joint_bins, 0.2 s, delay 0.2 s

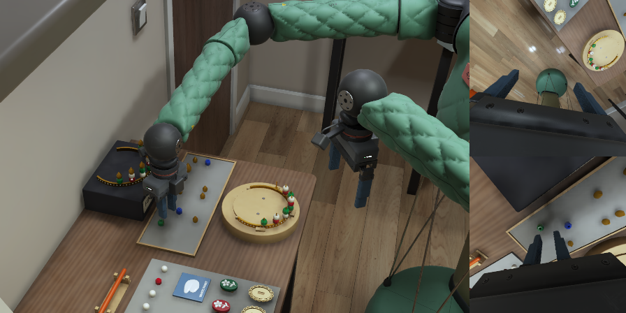R joints 83 27 -94 78 -95 82 -76, 913 -96 857, -1 0 -100, -80 -60 1, 24. L joints 99 55 -85 126 -79 97 -108, 608 207 1120, 0 0 -100, 0 -100 0, 110. Torso joints 662. Base. Camera 1144 1067 1948, -26 -74 -62, -95 31 3

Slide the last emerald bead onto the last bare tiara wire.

128 128 128 128 128 128 128 57 128 128 128 128 128 128 128 255 128 128 128 128
